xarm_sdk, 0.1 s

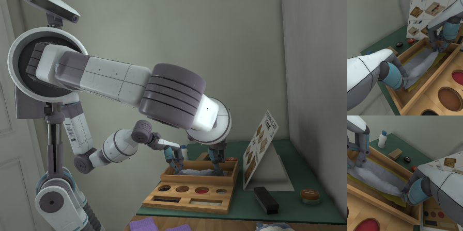R 583 -194 58, -2 3 -100, 68 74 1, 0, tips 20 47 153, 26 65 155, 9 56 79. L 445 -58 58, 11 -23 -97, -92 -39 -1, 0, tips 22 -50 152, 25 -69 153, 9 -56 78. Base. Camera 72 -1059 475, 36 92 -15, 92 -38 -13
right.set_servo_cartesian([582.6, -193.6, 57.6, 179.6, -1.9, 137.5])
right.set_gripper_position(0)
right.move_thumb(19.6, 47.0, 152.9)
right.move_index(26.1, 64.7, 155.2)
right.move_middle(8.9, 56.2, 78.5)
left.set_servo_cartesian([444.6, -57.9, 58.3, -179.5, -15.0, -67.2])
left.set_gripper_position(0)
left.move_thumb(22.2, -49.7, 151.8)
left.move_index(25.1, -68.7, 153.2)
left.move_middle(9.0, -55.9, 78.4)
base.move(0.0, 0.0, 0.0)

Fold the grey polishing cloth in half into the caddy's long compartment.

right.set_servo_cartesian([578.9, -197.7, 46.1, 179.7, -1.9, 137.5])
right.move_thumb(22.6, 59.3, 149.0)
right.move_index(28.0, 49.3, 149.0)
right.move_middle(8.9, 56.3, 78.5)
left.set_servo_cartesian([438.7, -63.6, 45.1, -179.8, -15.1, -67.2])
left.move_thumb(22.3, -56.4, 149.7)
left.move_index(25.9, -63.3, 151.5)
left.move_middle(9.0, -55.9, 78.3)
